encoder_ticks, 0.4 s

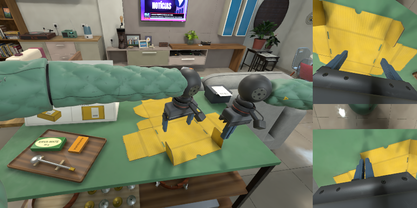R joints 113 37 -94 114 -67 83 -124, 643 -26 84, -2 15 -99, -35 93 15, 5. L joints 135 42 -120 116 110 -75 86, 685 159 96, 17 1 -99, -35 94 -5, 98. Torso joints 448. Camera 248 258 498, 82 -2 -57, -1 -100 3
3336,2464,973,3348,1290,2992,642,5,3580,2528,683,3372,3304,1192,3021,98,448

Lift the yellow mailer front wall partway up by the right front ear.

3328,2485,963,3395,1264,2968,663,0,3536,2457,649,3335,3206,1231,3062,108,449
